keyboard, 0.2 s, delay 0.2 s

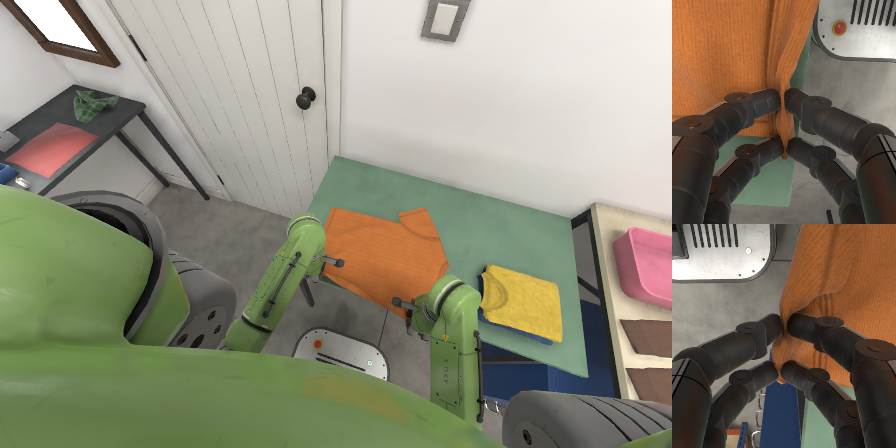R 219 725 102, 0 100 0, 30 0 96, 0, tips 18 -6 147, 18 9 147, -18 5 148, -18 -11 148. L -66 746 253, 0 100 1, -30 1 -96, 0, tips 19 6 147, 18 -9 148, -18 -6 147, -18 9 147. Base. Camera 1564, 0 87 49, 100 0 0

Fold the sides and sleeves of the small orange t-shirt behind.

R> f1 s1 L> a1 f1 s1
